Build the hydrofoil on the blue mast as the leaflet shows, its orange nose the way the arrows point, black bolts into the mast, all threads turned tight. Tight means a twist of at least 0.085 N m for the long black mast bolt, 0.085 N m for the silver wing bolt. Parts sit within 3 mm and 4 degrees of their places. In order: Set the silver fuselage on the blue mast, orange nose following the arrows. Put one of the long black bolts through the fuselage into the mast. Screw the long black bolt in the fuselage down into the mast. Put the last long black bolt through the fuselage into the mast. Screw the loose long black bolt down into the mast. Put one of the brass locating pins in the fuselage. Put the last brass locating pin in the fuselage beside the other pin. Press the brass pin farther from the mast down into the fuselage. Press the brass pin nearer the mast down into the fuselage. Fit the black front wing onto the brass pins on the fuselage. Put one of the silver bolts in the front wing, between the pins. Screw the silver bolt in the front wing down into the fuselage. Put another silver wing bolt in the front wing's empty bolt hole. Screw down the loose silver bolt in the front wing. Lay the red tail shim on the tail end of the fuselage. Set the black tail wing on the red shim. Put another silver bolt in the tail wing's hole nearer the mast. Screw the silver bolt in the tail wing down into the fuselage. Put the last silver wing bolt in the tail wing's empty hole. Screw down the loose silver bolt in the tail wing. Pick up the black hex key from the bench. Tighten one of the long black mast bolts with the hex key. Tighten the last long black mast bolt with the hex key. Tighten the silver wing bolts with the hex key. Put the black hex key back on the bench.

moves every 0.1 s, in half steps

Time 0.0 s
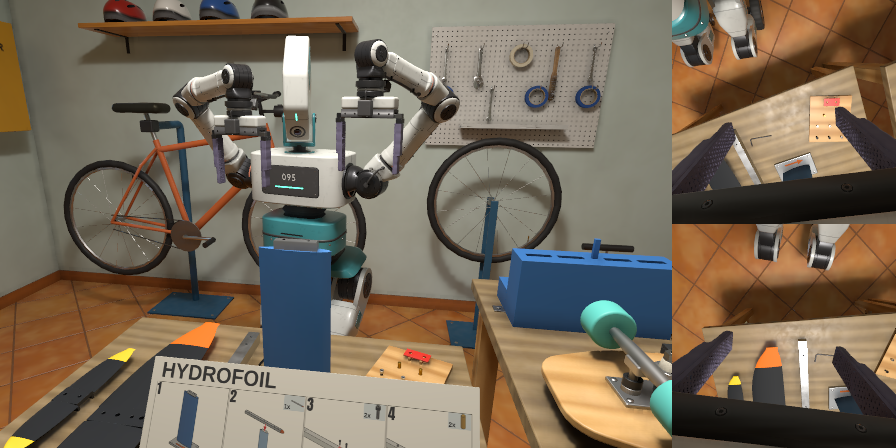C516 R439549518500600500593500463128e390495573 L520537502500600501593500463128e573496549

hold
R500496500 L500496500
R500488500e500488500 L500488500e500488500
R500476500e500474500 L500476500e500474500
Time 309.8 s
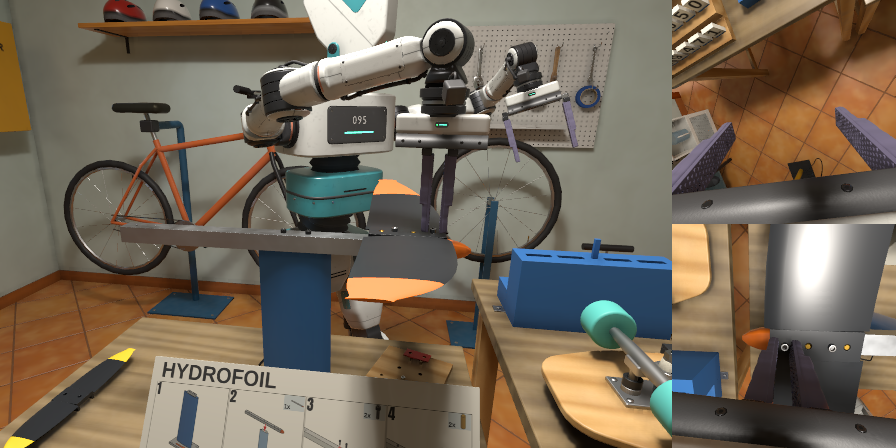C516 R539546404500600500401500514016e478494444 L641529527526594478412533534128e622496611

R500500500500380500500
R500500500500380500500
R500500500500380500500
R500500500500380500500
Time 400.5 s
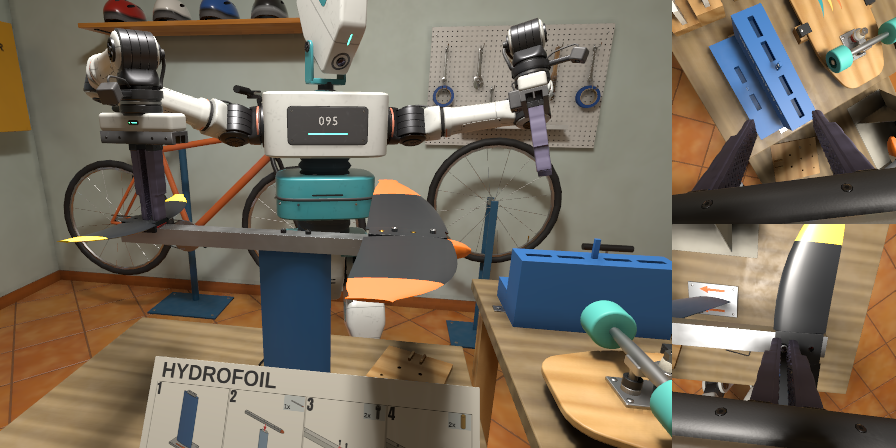C516 R422546421500600500405500531009e378487481 L601529446511594467453476415072e627499527

R500500500502622501500e503486503
R500500500500620500500
R500500500500620500500
R498500499500620500500
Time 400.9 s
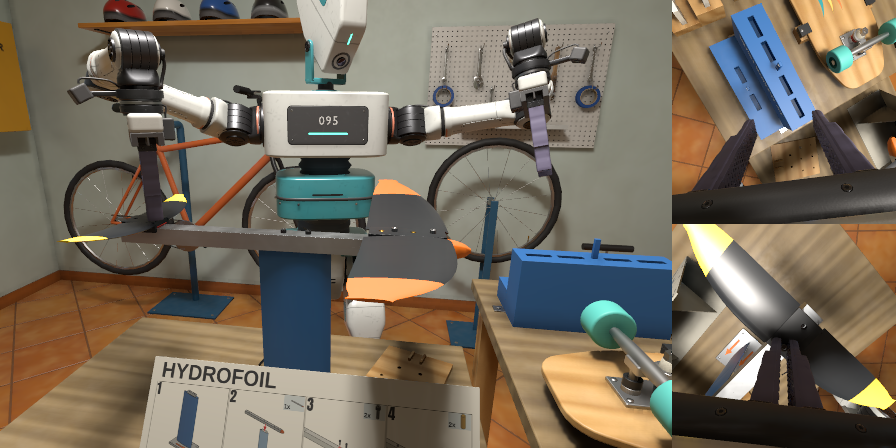C516 R422546421501600500464500593009e379485482 L601529446511594467453476415072e627499527

R498500499502622501500e505486504
R499500502502622501500
R499500502501612502500
R499500502500570500500
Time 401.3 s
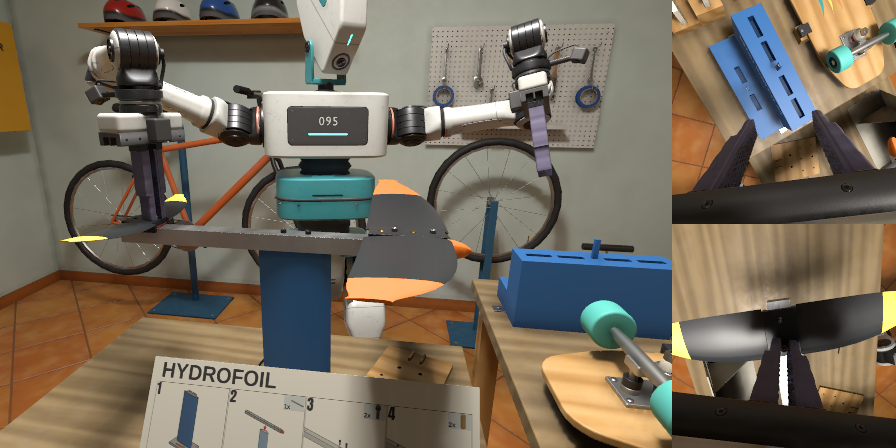C516 R422546420500600500549500587009e379482482 L601529446511594467453476415072e627499527

R499500502500526500500
hold
hold
R501500502500500500510
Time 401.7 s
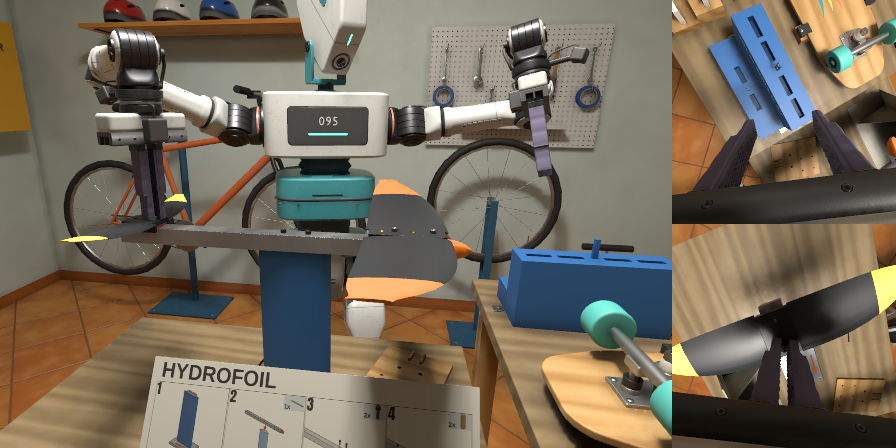C516 R422546420500600500559500581008e379482483 L601529446511594467453476415072e627499527

hold
hold
hold
R500500500
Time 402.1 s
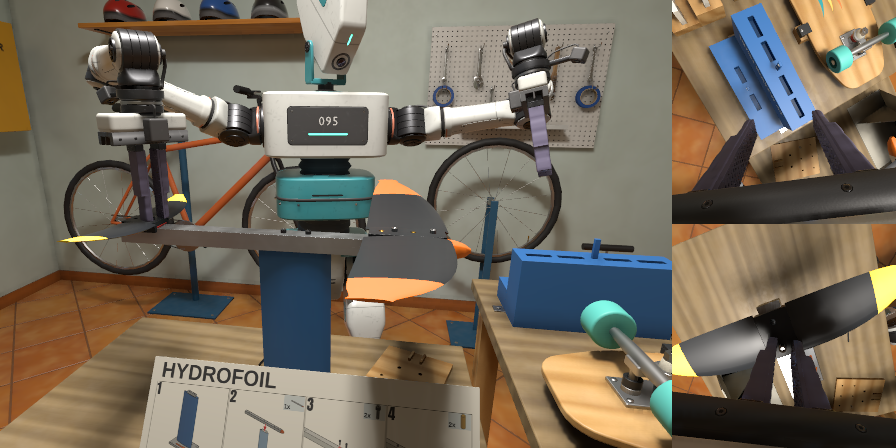C516 R422546421500600500559500581018e379482483 L601529447511594467453476415072e627499527

hold
R501498498
R501488498
R502474501500498500508
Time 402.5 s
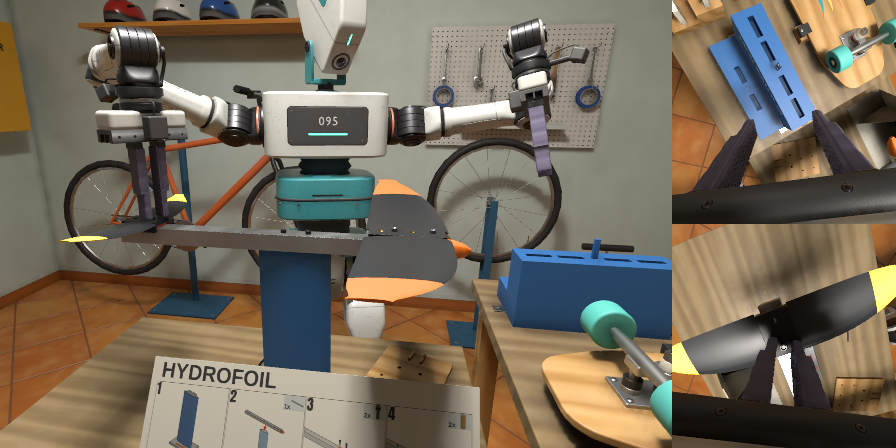C516 R422545421500600500559500581018e380482483 L601529446511594467453476415072e627499527

R507456504501492498500
R520452510499482498500
R551480525495456495500e503488505
R580518539493428494500
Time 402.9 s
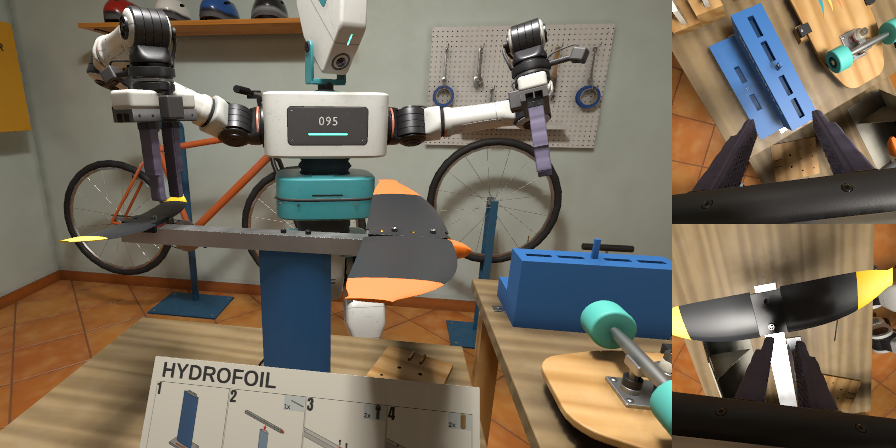C516 R430539424503600498538501593026e380479483 L601529446511594467453476415072e627499527

R593552545490416493500
R596570543488416490500
R593578540488418492500
R589582537486420492500
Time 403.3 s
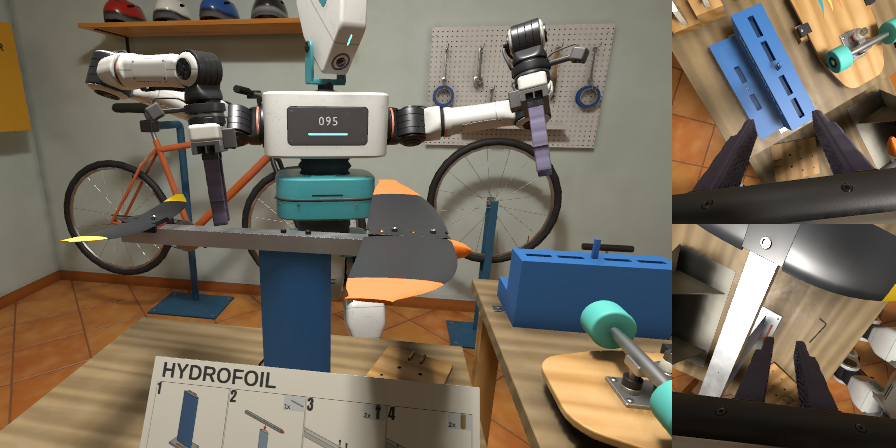C516 R450554434510599493476509597026e380484481 L601529446511594467453476415072e627499527

R590586534483420493500e514526473
R590588527479420494500e524524467
R589590523479422494500e530532461
R586592518476424495500e537536456
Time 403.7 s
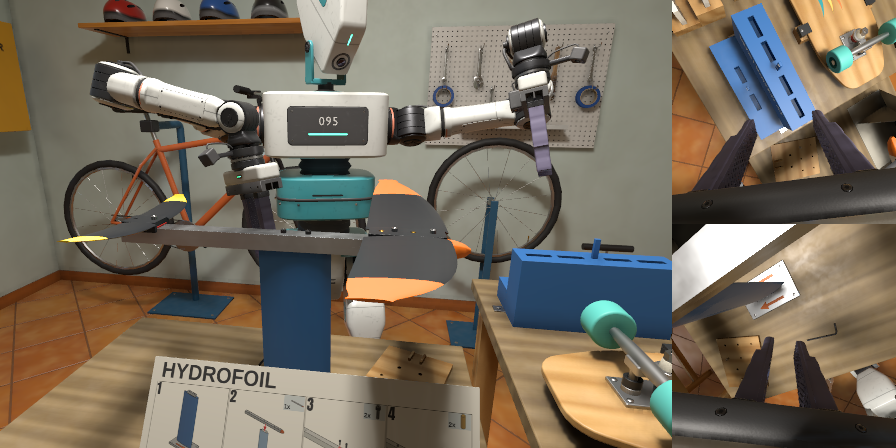C516 R469573439520597488427523565026e386490473 L601529446511594467453476415072e627499527

R586594512474428497500e548538453
R588594506474430497500e559540452
R591594502473432499500
R590592498473434499500
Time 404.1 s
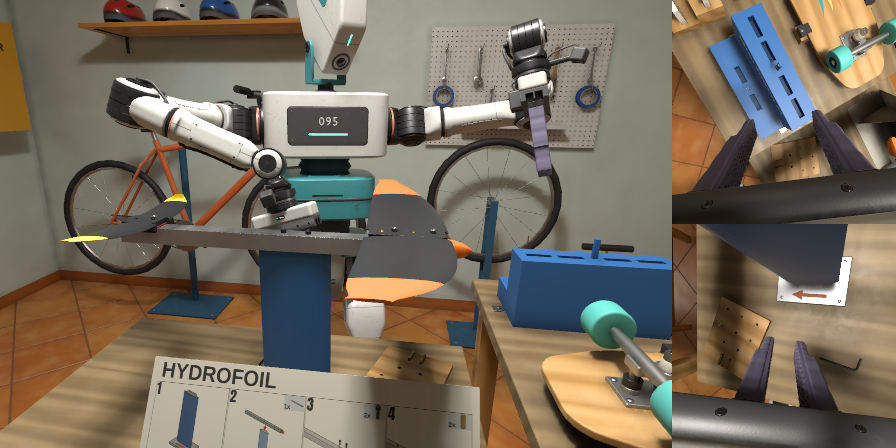C516 R489593441528594482406531514026e399498462 L601529446511594467453476415072e627499527

R591590494473436501500
R594586489472438503500e591552465
R599582488472442503500e599550472
R601578487472446503500e600552482 Le500498500
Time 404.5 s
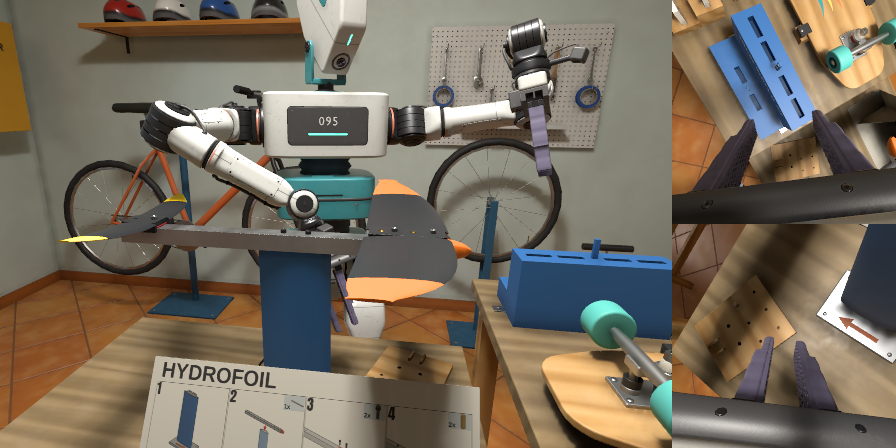C516 R510611440536591479410527465026e418509455 L601529446511594467453476415072e627499527

R603572487470450504500e600554491
R608566486468452503500e606556500
R610556487468458503500e603554510
R607544488468466503500e597548519
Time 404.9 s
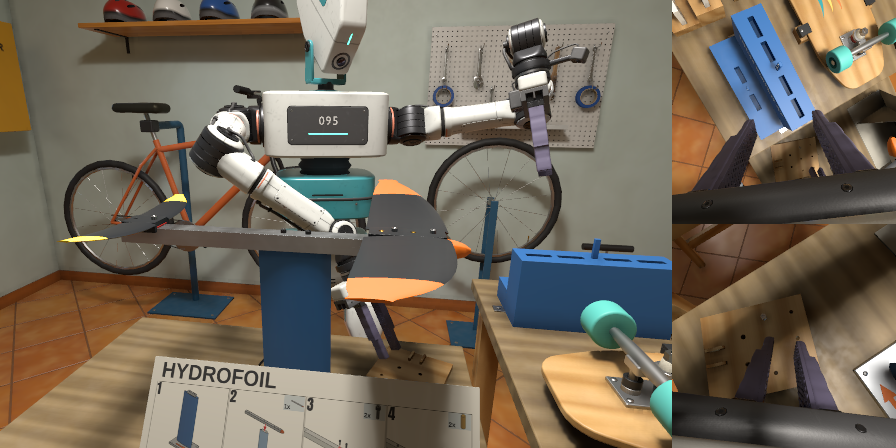C516 R533624438541587472428513432026e441521455 L601529446511594467453476415072e627499527

R592530490470476502500e585540522
R573518491475484499500e556542522
R546510490484490500500e529536516
R525504492492496500500e512526510
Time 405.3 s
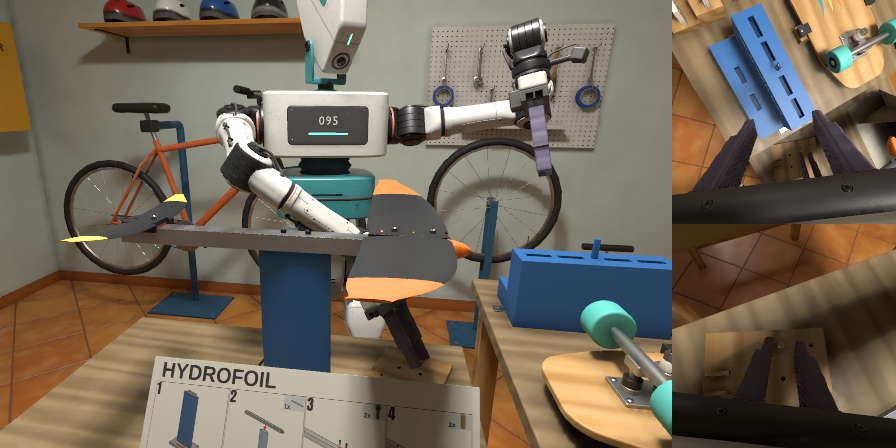C516 R546628437544582465436501423026e455529459 L601529446511594467453476415072e627499527

R511500497
R502500499498500499500
hold
hold
hold
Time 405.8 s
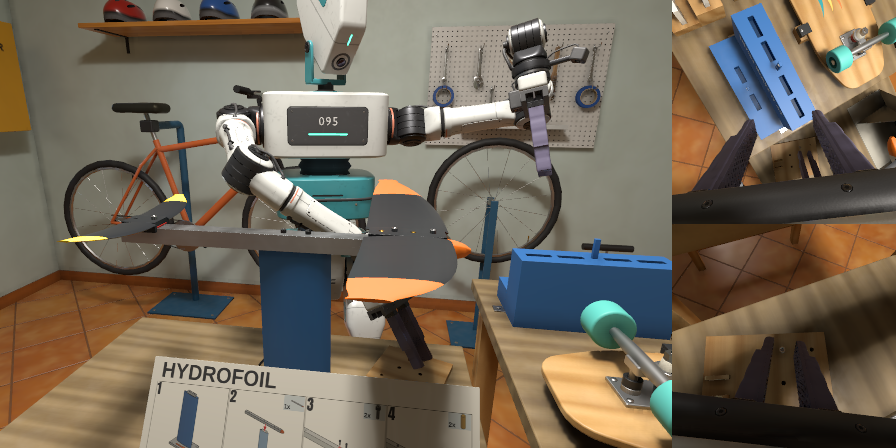C516 R547628436544582464436500423026e455531459 L601529446511594467453476415072e627500527

hold
R508512494
R514526487e511532513
R516536488e514544518
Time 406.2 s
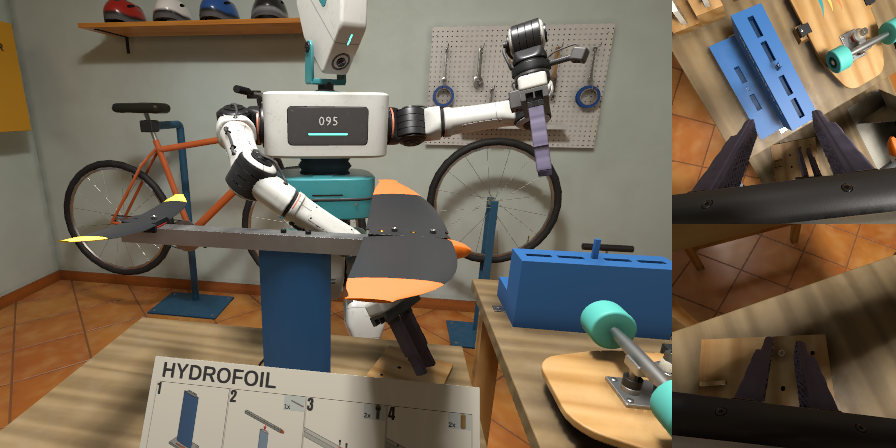C516 R549632435544582464436500423026e456534461 L601529446511594467453476415072e627499527

R512540493e513542520
R505536495e512532516
R501530498
R500520500
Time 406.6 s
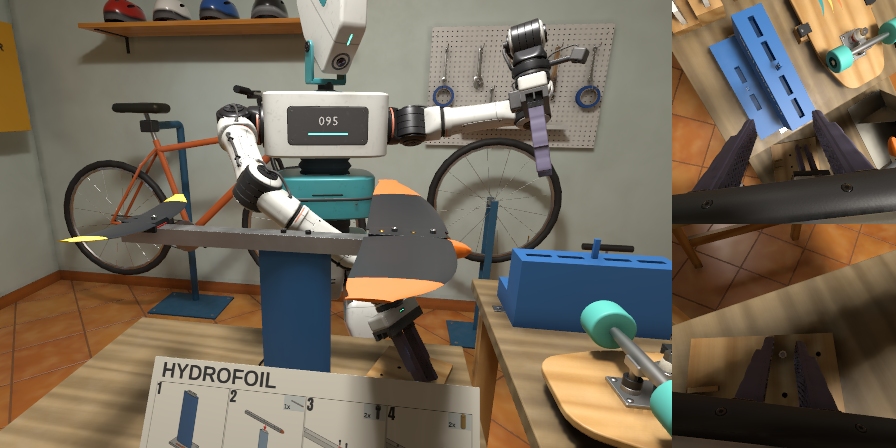C516 R550639434544582464436500423026e459541464 L601529446511594467453476415072e627499527

R500512500
hold
hold
hold
R500500500500500500474
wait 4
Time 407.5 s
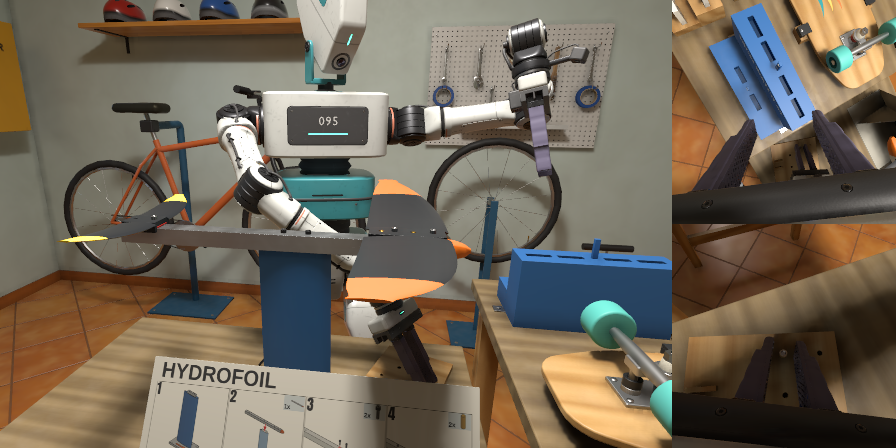C516 R550640434544582464436500423026e459542465 L601529446511594467453476415072e627499527

hold
hold
hold
hold
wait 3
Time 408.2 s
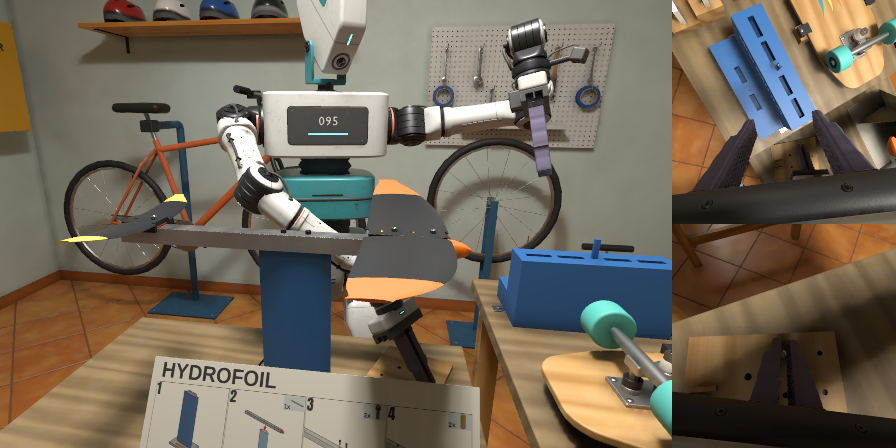C516 R550640434544582464436500423009e459542465 L601529446511594467453476415072e627499527

R500486500
R500472500
R499458498
R492448498498500501500
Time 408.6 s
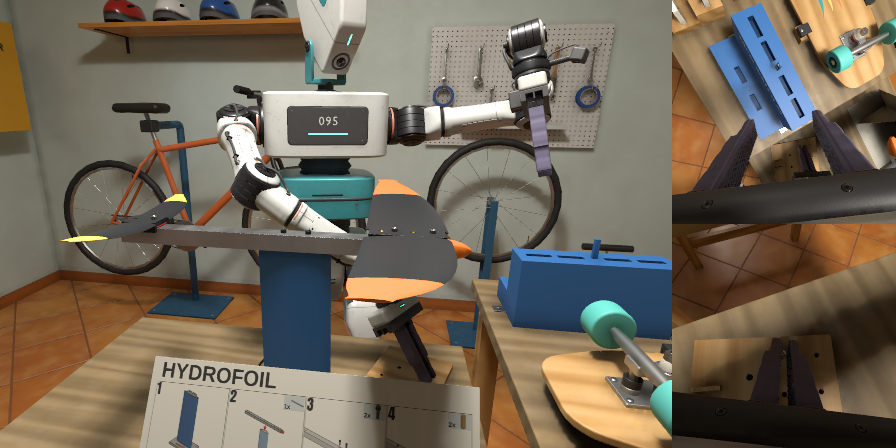C516 R550635434544582464436500423009e457539463 L601529446511594467453476415072e627499527

R462442496492494508500e469446471
R429442495483488516500e455434467
R396454492478486521500e436438470
R380466491477486523500e430446476
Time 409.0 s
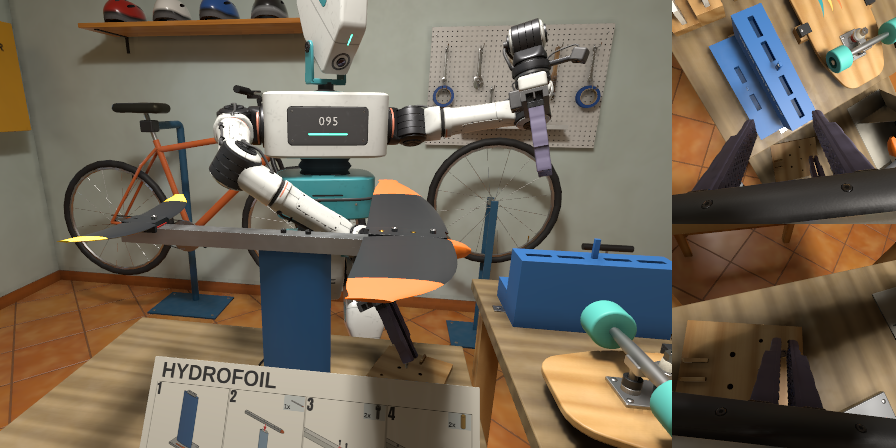C516 R536623433539581457442485420009e447526456 L601529446511594467453476415072e627499527

R372470489481490524500e428448482
R374466490485498523500e435446488
R380454491491506516500e431440493
R386440493495512511500e425436500 Le500500500
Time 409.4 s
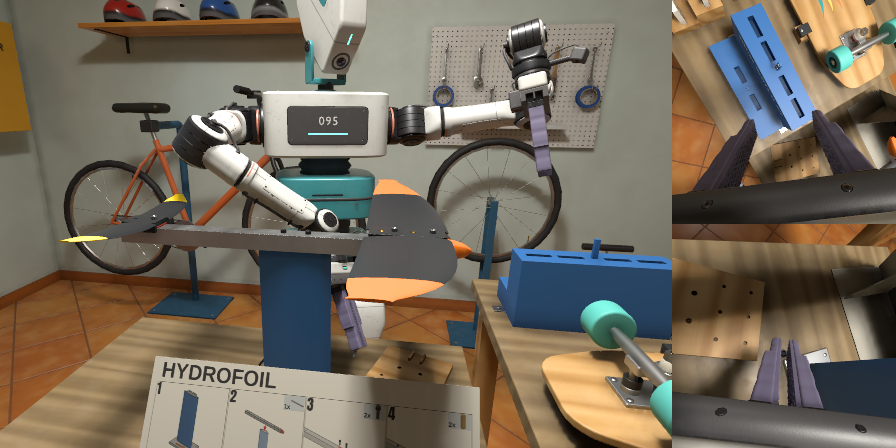C516 R510614431529581449448468421009e432514454 L601529446511594467453476415072e627499527

R396426494501520504500e421432507
R406414495504526499500e421430515
R414406497507532496500e421428524
R419402498508534494500e422430532
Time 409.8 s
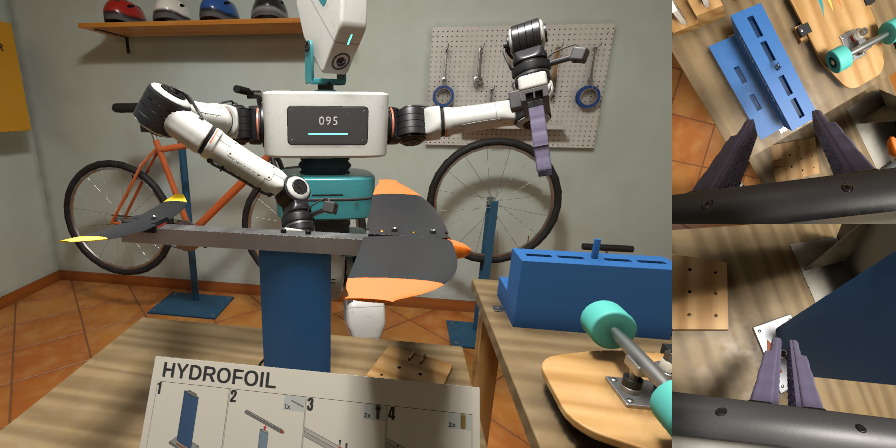C516 R489596430520582446435470430009e414499457 L601529446511594467453476415072e627499527

R424398497508536492500e422432541
R426398498507538490500e423440547
R426398498508538488500e424444556
R424398497508538488500e424450564
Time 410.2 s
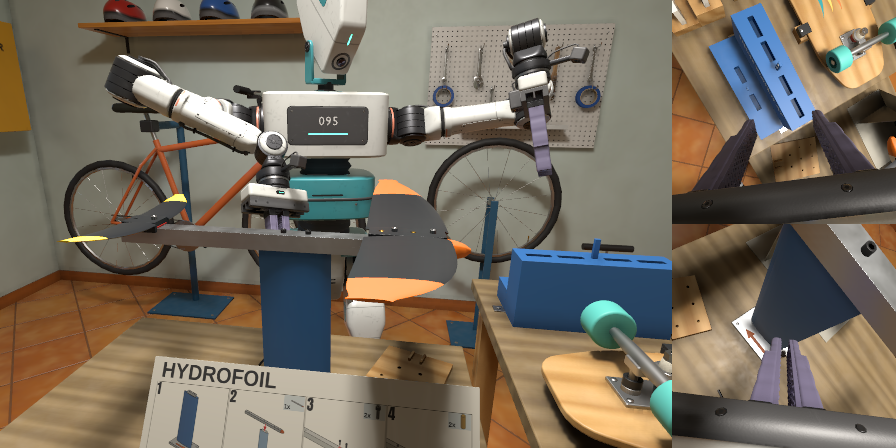C516 R473574429512583446416480449009e396486467 L601529446511594467453476415072e627499527

R422398497505536489500
R419400498503536490500
R413406499500536492500
R407412497500534492500e436494573
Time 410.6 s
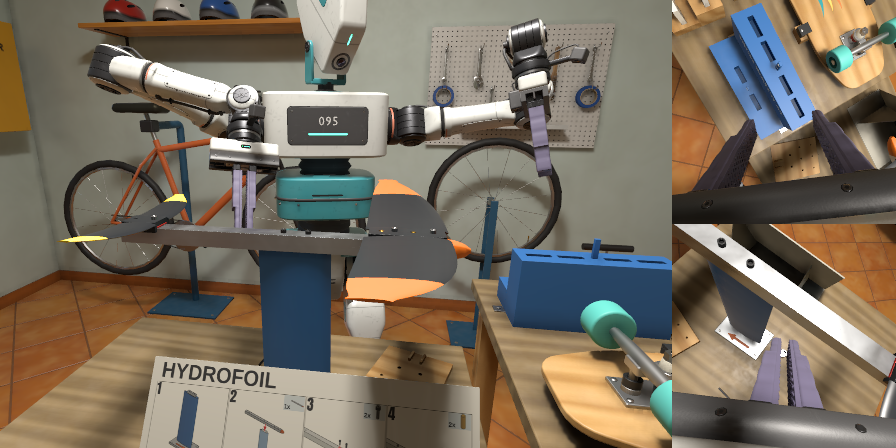C516 R456552429505584445405488473009e380481482 L601529446511594467453476415072e627499527

R401420497498534491500e437506576
R393428497498536491500e440522573
R387446497498536491500e444538567
R388464500496534493500e452548561
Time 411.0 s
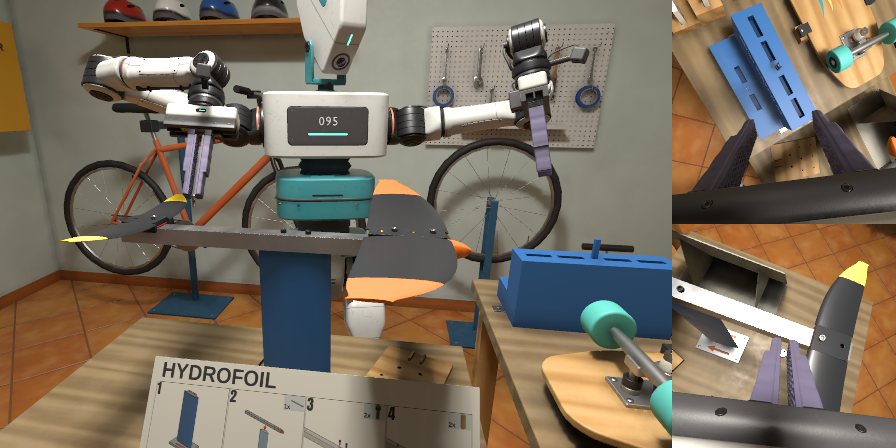C516 R433537429498583444400495497009e367486499 L601529446511594467453476415072e627499527

R402486500495530495500e463548550
R423500499497524495500e475540537
R449504498501518496500
R471504500501510498500
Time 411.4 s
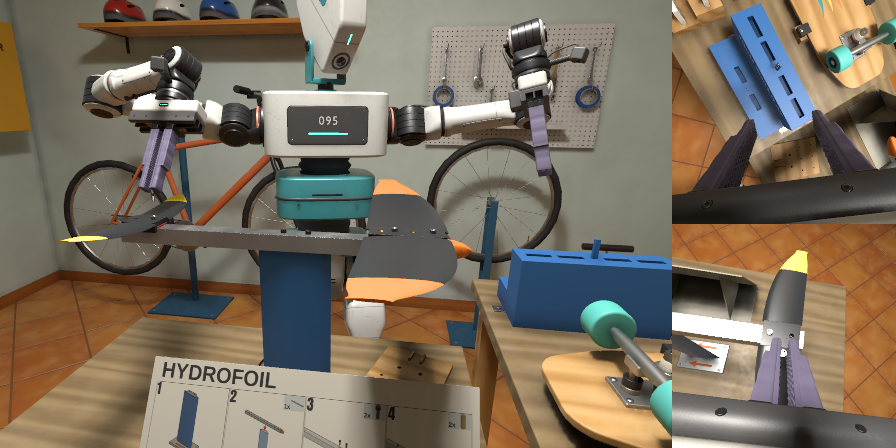C516 R416535429491582443401500515009e360494507 L601529446511594467453476415072e627499527

hold
hold
R500500500
hold
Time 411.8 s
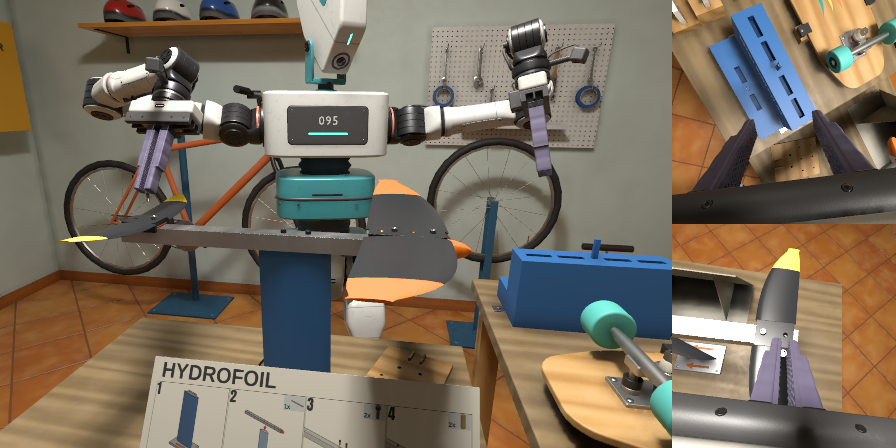C516 R415536429490582444401500517009e360495508 L601529446511594467453476415072e627499527

R499500496
R495504480
R491510464
R491516458
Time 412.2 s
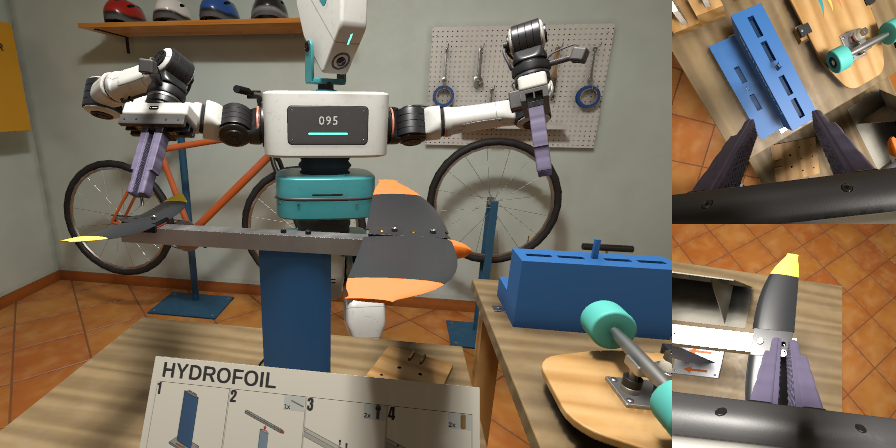C516 R414537424490582444401500517009e361495507 L601529446511594467453476415072e627499527

R492520460
R494518476
R498512493
hold
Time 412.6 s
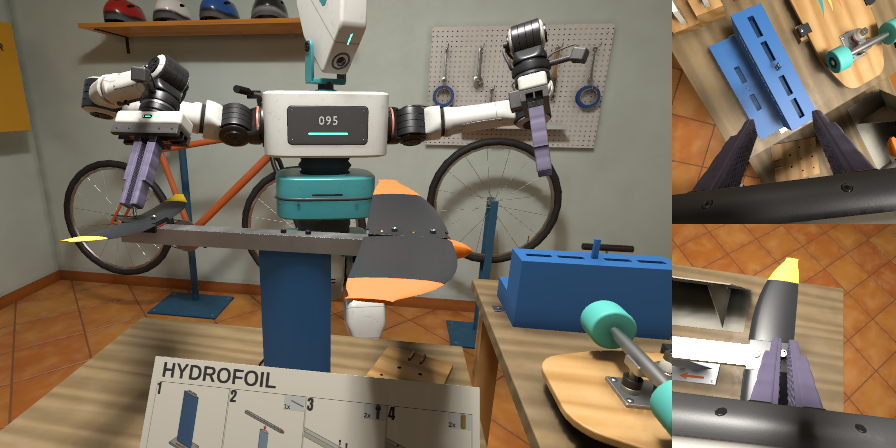C516 R413541420490582444401500517009e361495505 L601529446511594467453476415072e627499527

hold
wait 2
R500504500
R500508500500502500500
R500512500
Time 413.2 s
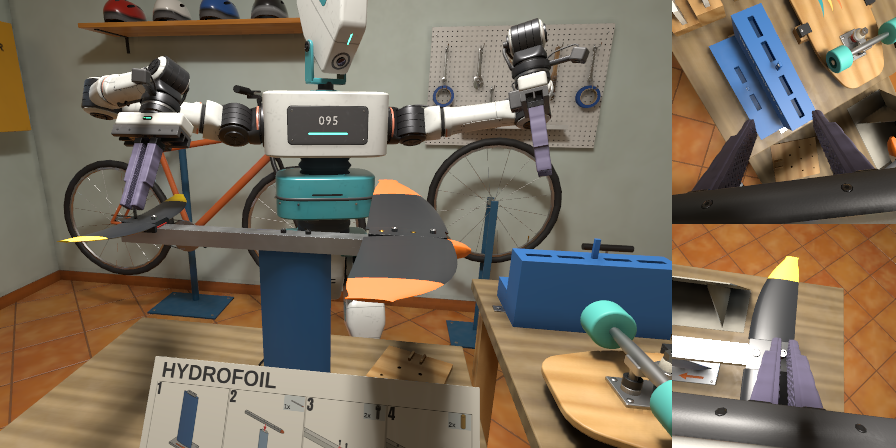C516 R413541420490582444401500517009e361495505 L601529446511594467453476415072e627499527

R500512500
R500512500
R500510500
R500510500
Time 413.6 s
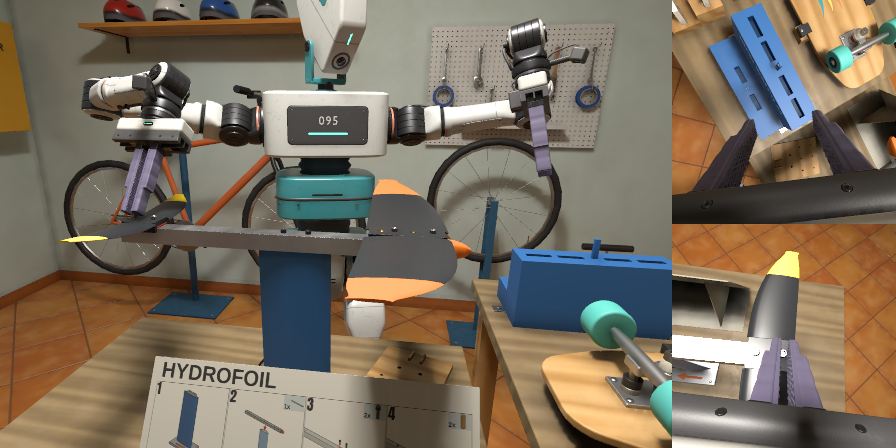C516 R413544420490582444402500518009e361496504 L601529446511594467453476415072e627499527

R500510500
hold
hold
R500500500500500500500
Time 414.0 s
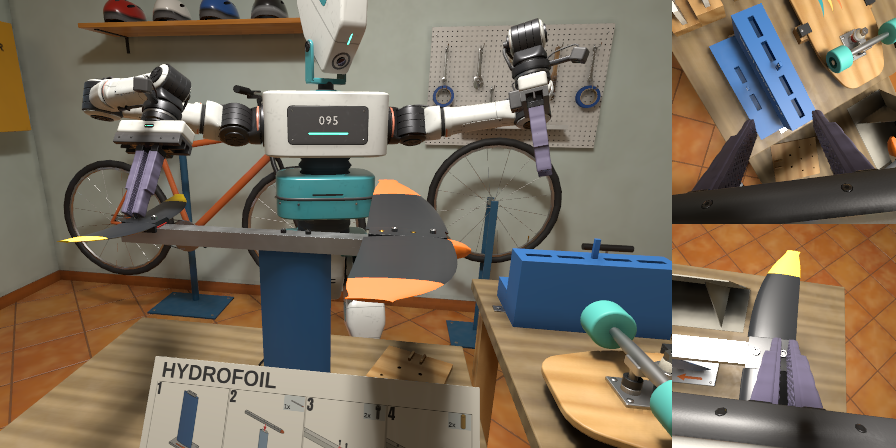C516 R413544420490582443402500517009e361496505 L601529447511594467453476415072e627499527

R498500499
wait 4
R498502499500500500512
hold
hold
hold
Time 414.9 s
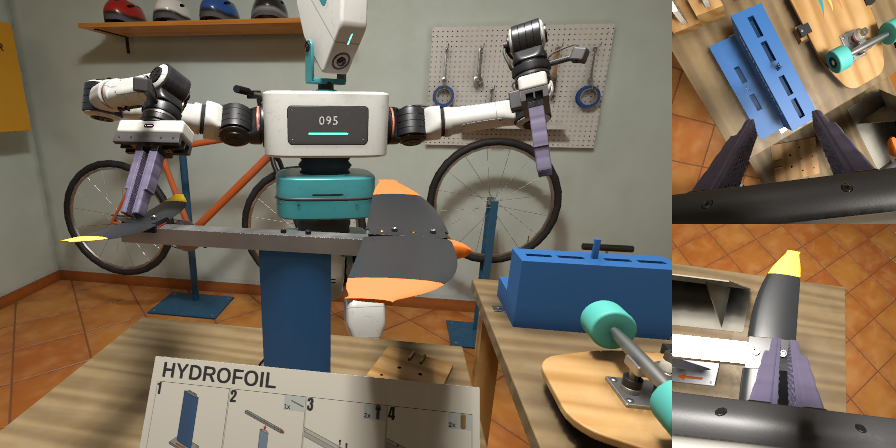C516 R413545420490582443401500517019e361496505 L601529446511594467453476415072e627499527

hold
R500500500
hold
R502500501509480513500
R504502501521450531500
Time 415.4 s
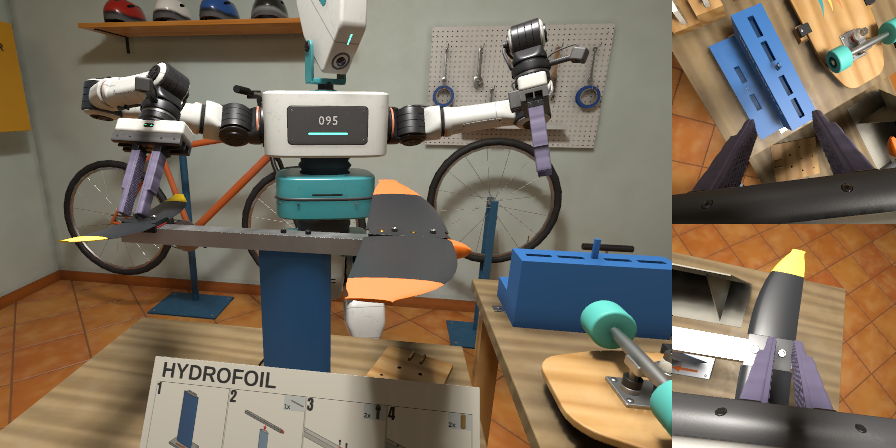C516 R413544420491584446400493506021e361496504 L601529446511594467453476415072e627499527

R504504501527430539500
R503506505529424539500
R502510507531420538500e517476478
R500512508530418533500e516476482
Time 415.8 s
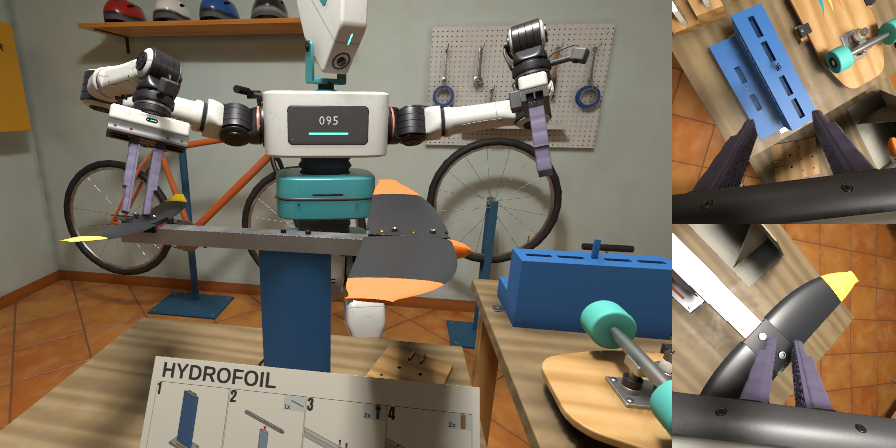C516 R415544420494591459419471448020e364491499 L601529446511594467453476415072e627499527

R495512509531416531500
R493512510529416529500
R492510508527414524500
R493508504525414522500
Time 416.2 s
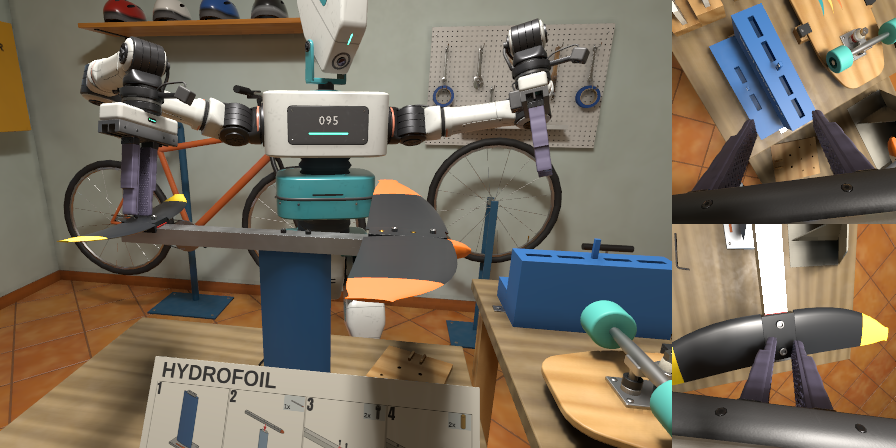C516 R414545421497597475472475407021e367488495 L601529447511594467453476415072e627499527

R493506502524412517500
R496504501525412513500e522486473
R498502501524410511500
R498500501521410506500
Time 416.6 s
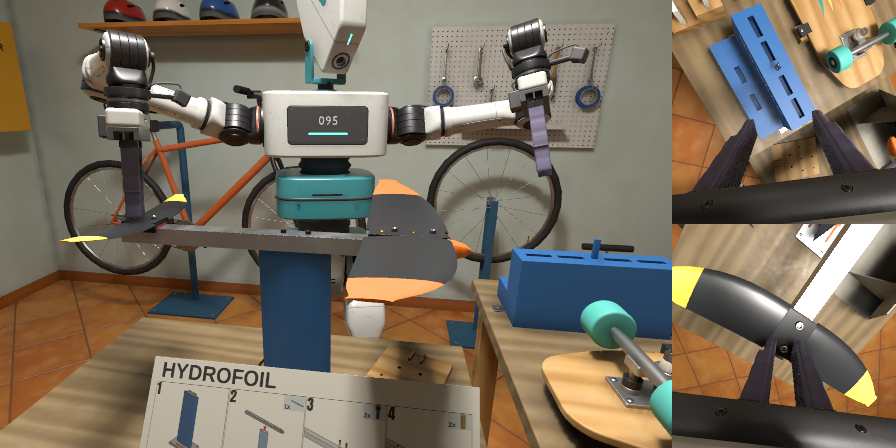C516 R413546422499600492538493408021e372486490 L601529446511594467453476415072e627499527

R498498499518410503500
R498498499512410501500
R500500500506410502500e507500491
R500500500502410501500
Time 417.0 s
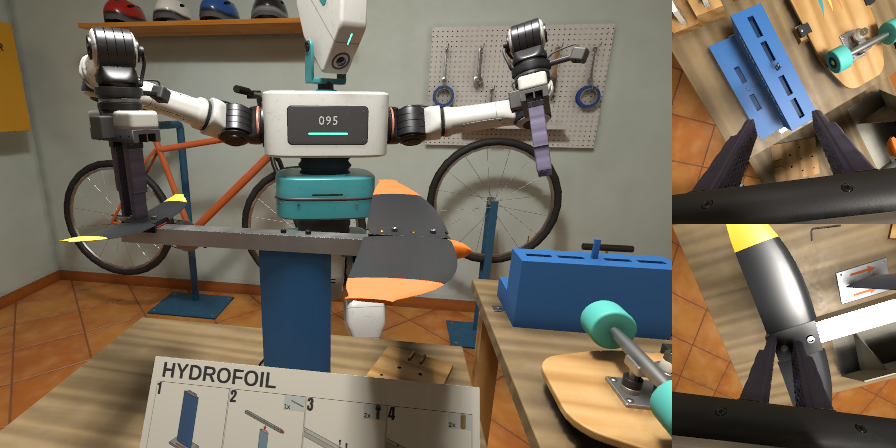C516 R413545422500600500587500451021e374487486 L601529446511594467453476415072e627499527

R500500500500412500500
R500502500500412500479
R500500500500410500500e500502500
R500500500500410500500
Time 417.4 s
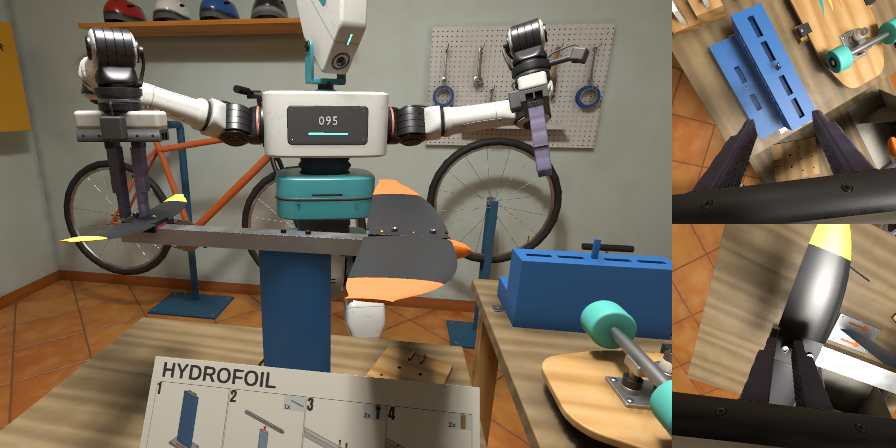C516 R413545422500600500599500516021e374488485 L601529446511594467453476415072e627499527

R501498498498434499500
R498502499499470502500
R498500499
hold
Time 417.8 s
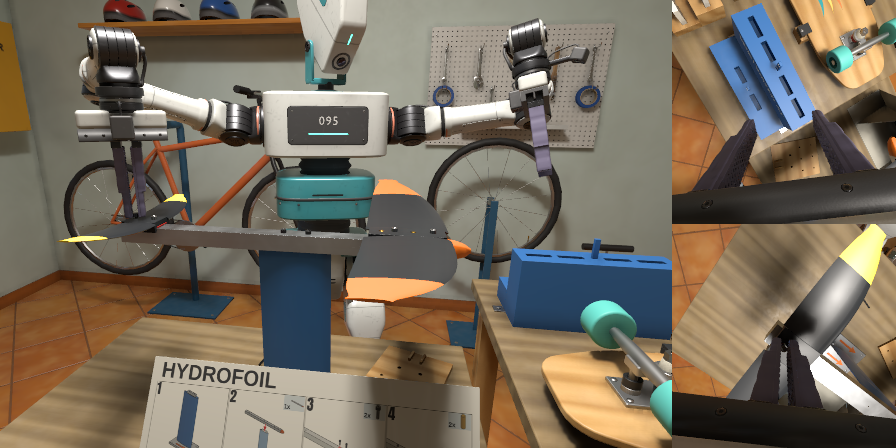C516 R413545422500600500593500537009e374488485 L601529446511594467453476415072e627499527

hold
hold
R498500499500550500500
R498500499500600500500e501490502
R498500499500618500500
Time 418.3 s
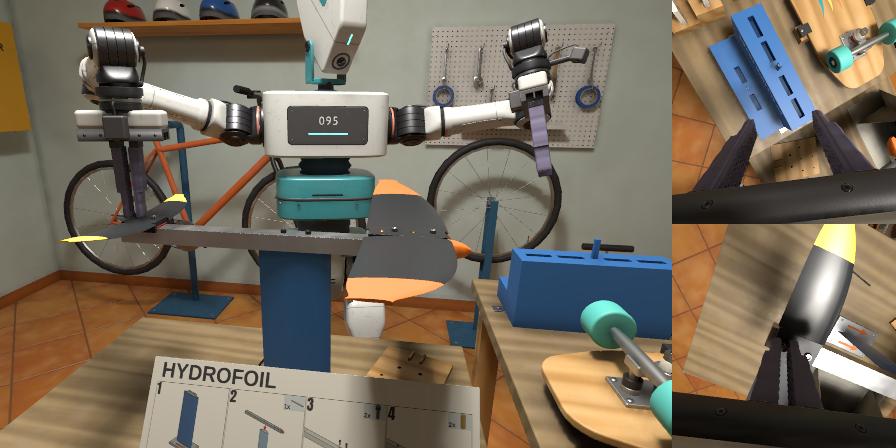C516 R413545422500600500600500502009e375488485 L601529446511594467453476415072e627499527

R498500499500620500500
R498500499500622500500e501490504
R498500499500620500500
R498500499500620500500
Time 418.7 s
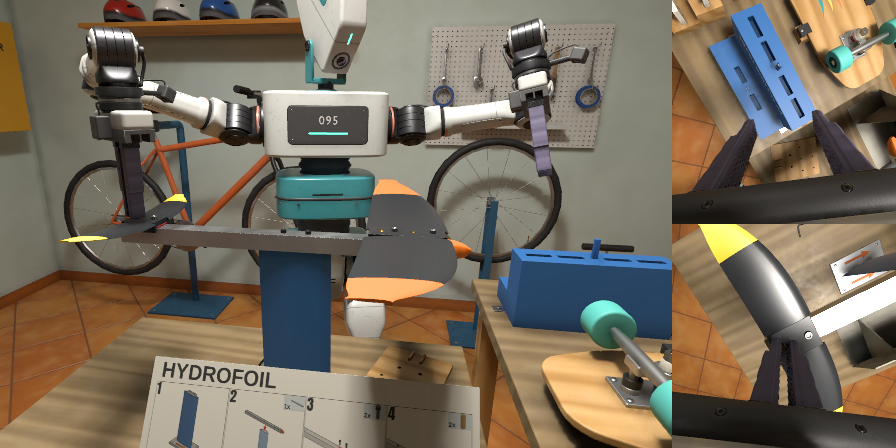C516 R413545422500600500564500423009e375486486 L601529446511594467453476415072e627499527

R498500499500620500500e501490504
R500500500500620500500
R500500500499618502500
R501500498499618502500e503490503
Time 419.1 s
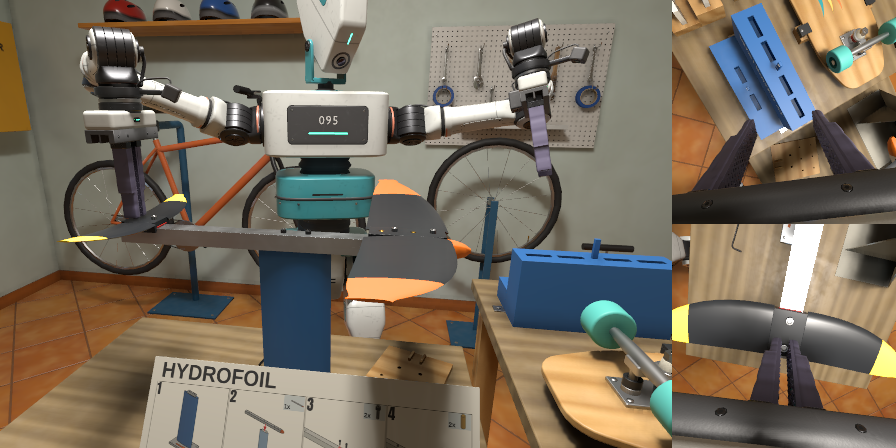C516 R413545422500600500480500402009e375484486 L601529446511594467453476415072e627499527

R499500498500620500500
R499500498498620499500e503486505
R499500498498620499500
R499500498500620500500
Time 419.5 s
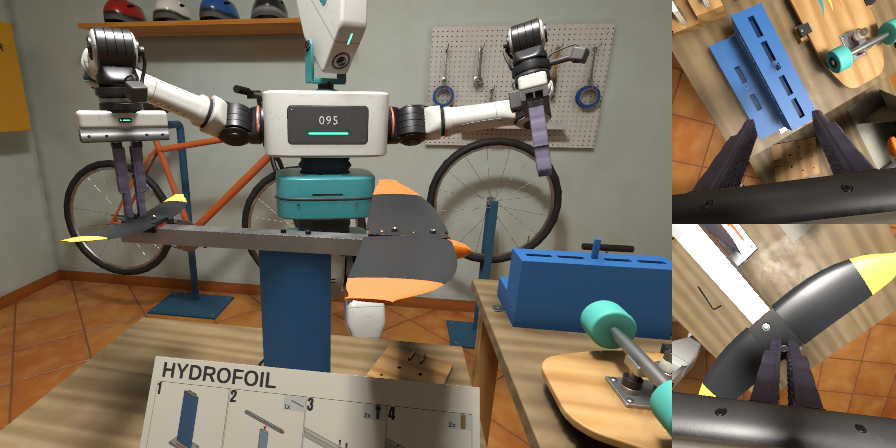C516 R413545422500600500411500454009e376482487 L601529447511594467453476415072e627499527

R499500498500620500500e501502498
R499500498499620502500
R499500498499620502500
R499500498499620502500e498504499
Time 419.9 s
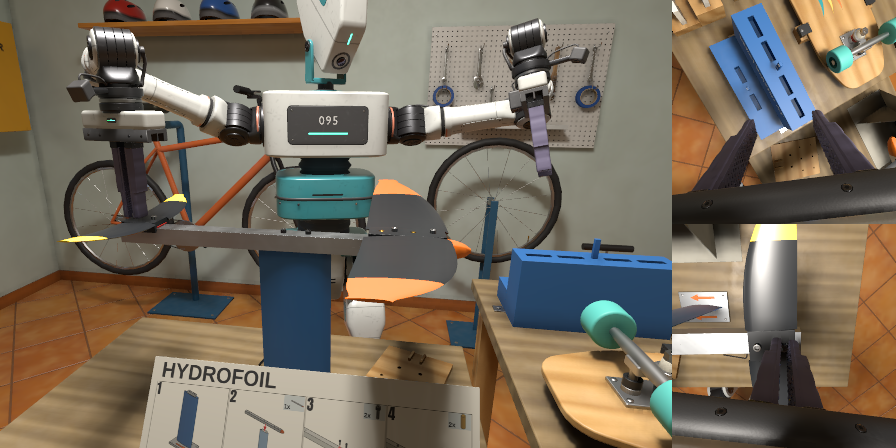C516 R413546422500600500409500541009e376481487 L601529447511594467453476415072e627499527

R499500498498618499500
R497500497498618499500
R497500497500620500500
R496500499500620500500e501502498
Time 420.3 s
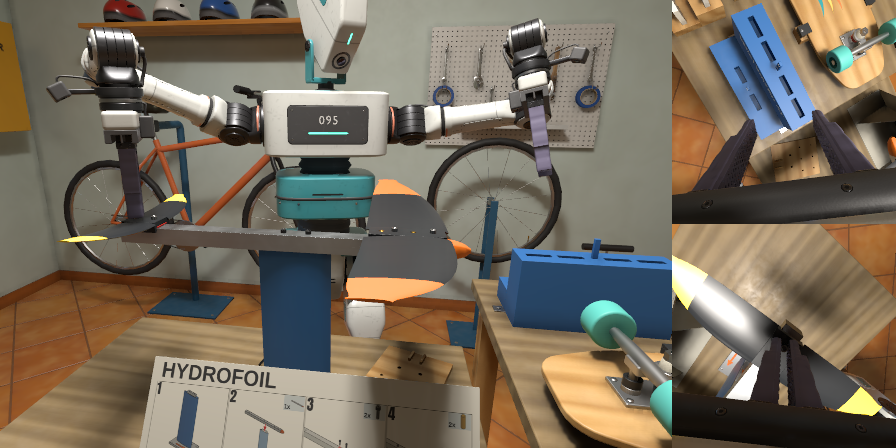C516 R414546422501600500474500597009e376482487 L601529447511594467453476415072e627499527

R496500499499620502510
R496500499499620502507
R498500499500604500500
R498500499500520500500
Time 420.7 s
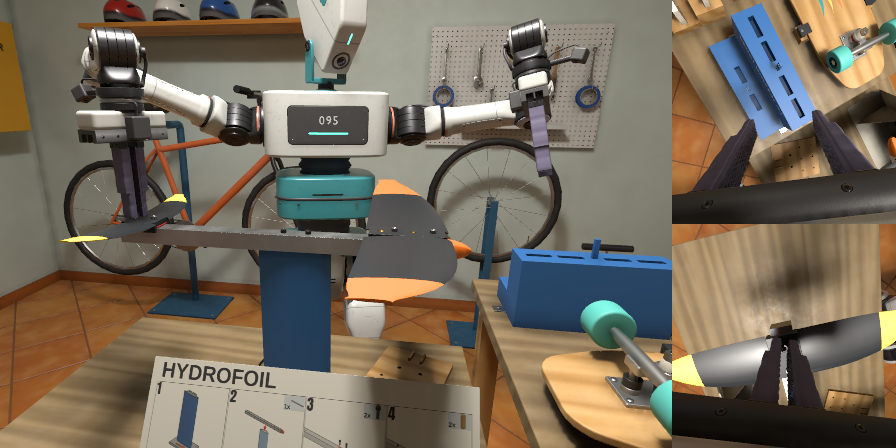C516 R413546422500600499556500583017e376481487 L601529446511594467453476415072e627499527

R498500499500432500500
R500502500502390501500e499508498
R500500500500380500500
R500500500499380502500
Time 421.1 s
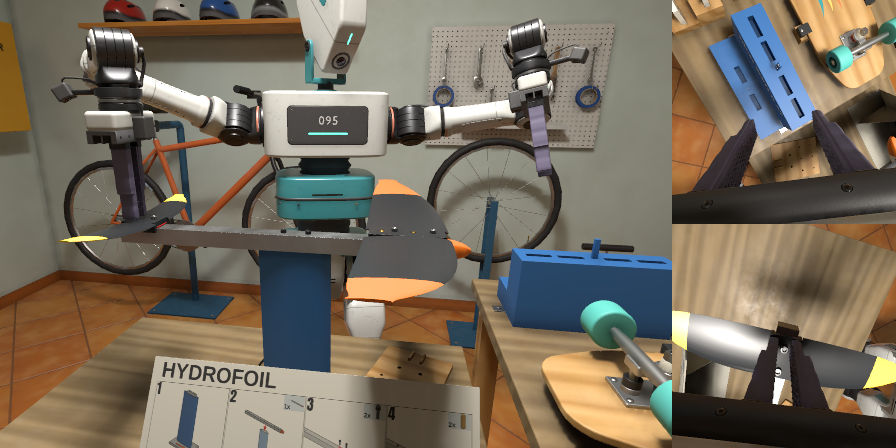C516 R413546422500600500492500600016e375483486 L601529446511594467453476415072e627499527

R500500500499380502500e499506498
R500500500500380500500
R500500500500380500500
R500500500500380500500
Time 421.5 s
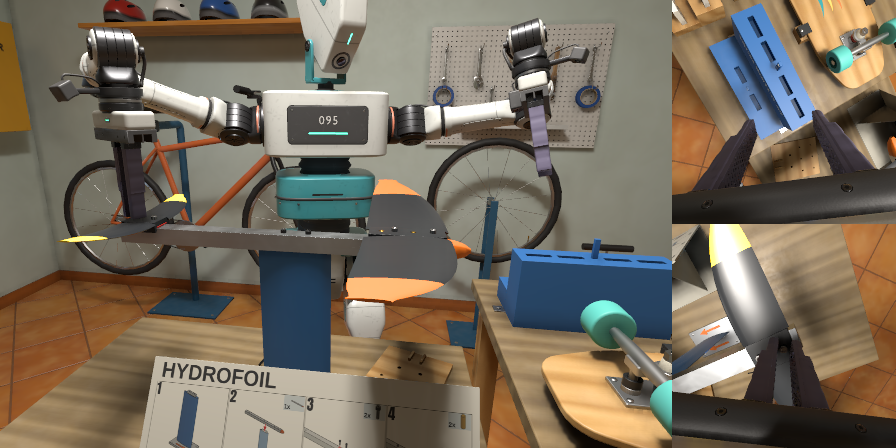C516 R413546422500600500417500556016e375485486 L601529446511594467453476415072e627499527

R500500500500380500500e498506499
R500500500500382500500
R500500500500382500500
R500502500500380500500
